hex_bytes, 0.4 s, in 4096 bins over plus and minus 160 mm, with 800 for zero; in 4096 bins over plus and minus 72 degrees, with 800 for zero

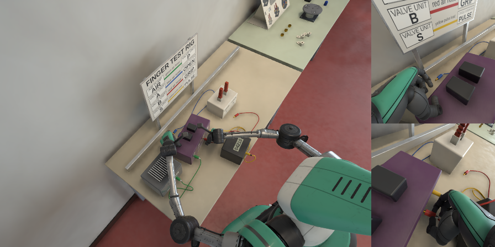R 75 1153 602, -36 93 -9, 42 25 87, 0, tips 17 34 106, 19 55 108, 6 44 68, -10 40 61, -21 40 55. L -99 1091 580, 34 91 25, 56 2 -83, 13, tips 19 -27 104, 17 -66 108, 7 -44 74, -10 -40 66, -21 -39 60. Base. Camera 1185, -4 85 53, 100 5 0

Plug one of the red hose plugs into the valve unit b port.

817802804800800800FFF8008008008008008008008017E280280C7E07F880D7E3800800800800800800CDC800800800800800800800800800800800800800800800800800800
